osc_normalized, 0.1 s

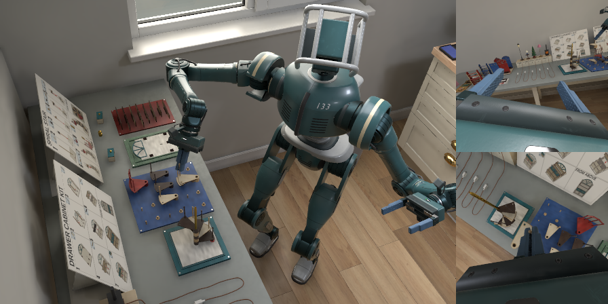R 509 -246 229, 51 9 -85, 17 -98 0, 3. L 319 435 287, 86 -51 -7, -49 -77 -41, 110. Base. Camera 1294 454 1411, -58 -38 -73, -58 82 4

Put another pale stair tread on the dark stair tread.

[0.089, 0.069, 0.090, 0.001, 0.001, -0.043, 1.00, 0.000, 0.000, 0.000, 0.000, 0.000, 0.000, -1.00, 0.000, 0.000, 0.000]
